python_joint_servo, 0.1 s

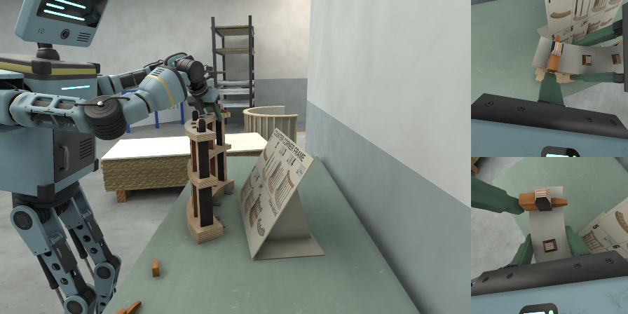R joints 88 4 -53 65 -108 82 -16, 587 59 304, 22 53 -82, 93 -37 1, 56. L joints 114 39 -94 97 -95 63 32, 568 131 323, 49 -29 -82, -51 -86 0, 0. Torso joints 509. Base. Camera 778 -1067 471, -9 96 -27, 100 9 -2
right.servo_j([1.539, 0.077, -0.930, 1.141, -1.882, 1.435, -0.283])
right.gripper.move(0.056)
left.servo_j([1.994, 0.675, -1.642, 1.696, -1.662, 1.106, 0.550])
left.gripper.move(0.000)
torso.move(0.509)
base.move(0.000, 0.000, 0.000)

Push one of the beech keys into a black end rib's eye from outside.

right.servo_j([1.539, 0.075, -0.929, 1.134, -1.878, 1.437, -0.283])
right.gripper.move(0.046)
left.servo_j([1.995, 0.676, -1.642, 1.697, -1.662, 1.105, 0.551])
